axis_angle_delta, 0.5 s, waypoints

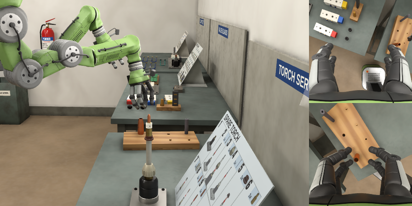R 597 -23 956, 18 -21 -96, -75 -67 0, 40, tips 18 -28 147, 18 28 147, -18 28 147, -18 -28 147. L 535 275 1095, 46 0 -89, 0 -100 0, 126, tips 18 74 147, 18 -74 147, -18 -74 147, -18 74 147. Base. Camera 177 -1447 1363, 30 92 -26, 95 -31 1

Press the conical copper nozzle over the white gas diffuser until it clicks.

right position: 0.6 3.5 -3.3; rotation: -0.12 -0.29 0.95 50.8; gripper: 4.0; thumb: 0.0 0.0 0.0; index: 0.0 0.1 0.0; middle: 0.0 0.0 0.0; ring: 0.0 0.0 0.0
left position: 0.0 0.0 0.0; rotation: 0.46 -0.88 -0.14 0.1; index: 0.0 0.0 0.0; ring: 0.0 0.0 0.0
base: 0.0 0.0 0.0
